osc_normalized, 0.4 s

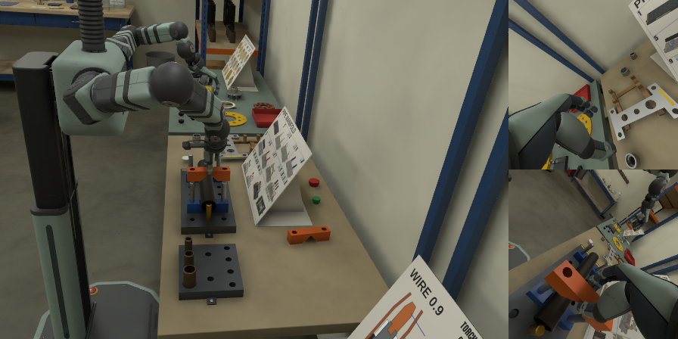R 382 -106 180, 0 0 -100, 2 100 0, 24, tips 12 21 104, 20 58 105, 6 58 105, -9 36 47. L 410 427 253, 0 0 -100, -91 -41 0, 56, tips 13 -5 104, 20 -73 106, 6 -74 105, -8 -34 56. Base. Camera 288 -1288 808, 17 87 -46, 98 -15 8

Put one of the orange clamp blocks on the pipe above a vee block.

[0.001, 0.000, -0.041, 0.004, 0.006, -0.017, 0.76, 0.000, 0.000, 0.000, 0.000, 0.000, 0.000, 0.000, 0.000, 0.000, 0.000, 0.009, -0.005, 0.002, 0.001, -0.001, 0.000, 0.000, 0.000, -0.37, 0.000, 0.000, 0.000, 0.000, 0.000, 0.000, 0.000, 0.000, 0.000, 0.000, 0.000, 0.000, 0.000, 0.000, 0.000]
